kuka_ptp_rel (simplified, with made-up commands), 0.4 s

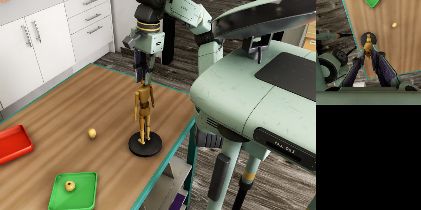R joints 53 122 -33 110 -32 112 1, 427 110 299, 0 13 -99, 100 1 0, 17. Torso joints 599. Base. Camera -71 600 741, 52 -58 -62, -74 -68 1

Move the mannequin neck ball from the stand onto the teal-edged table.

PTP_REL {A1 1.81, A2 -0.77, A3 1.68, A4 -2.87, A5 -2.13, A6 0.72, A7 0.11}
GRIP(8.9)
